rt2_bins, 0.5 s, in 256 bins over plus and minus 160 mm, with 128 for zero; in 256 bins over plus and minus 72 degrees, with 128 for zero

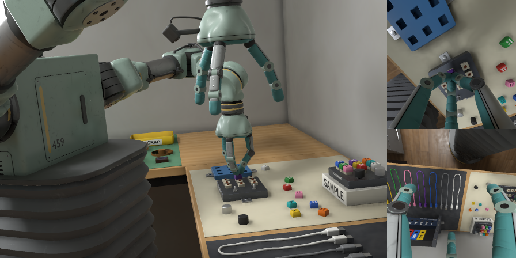R 450 -19 287, 0 0 -100, 0 100 0, 142, tips 0 -82 147, 71 41 147, -71 41 147. L 338 363 52, 1 0 -100, 89 45 1, 0, tips 0 8 148, 6 -3 147, -7 -4 147. Base. Camera 662 -716 374, -37 91 -18, 93 36 -9

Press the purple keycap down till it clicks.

0 130 129 127 128 128 128 0 128 128 128 128 128 128 128 128 128 129 128 141 128 128 128 137 128 100 100 97 146 83 159 146 84 128 128 128
